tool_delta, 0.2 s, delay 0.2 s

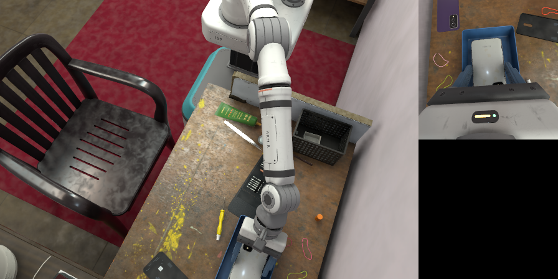R 111 939 88, -25 78 -57, -92 0 40, 75. Camera 984, 0 90 43, 100 -1 0

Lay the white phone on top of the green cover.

R490499511500500500492
